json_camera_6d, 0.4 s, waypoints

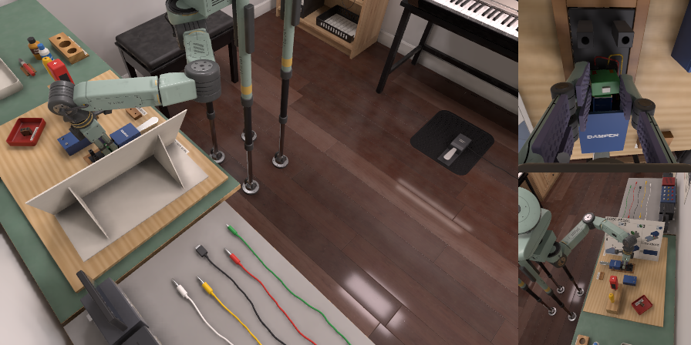R -490 -88 1144, 5 42 91, -70 -63 33, 28. Base. Camera 941, -1 -57 -82
{"arm": {"position": [-0.490, -0.088, 1.144], "rotation": [-0.710, 0.655, -0.260, -0.702, -0.631, 0.330], "gripper": 0.028}, "base": [0.000, 0.000, 0.000]}

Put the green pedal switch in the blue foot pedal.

{"arm": {"position": [-0.487, -0.084, 1.150], "rotation": [-0.719, 0.625, -0.306, -0.695, -0.654, 0.298], "gripper": 0.018}, "base": [0.000, 0.000, 0.000]}
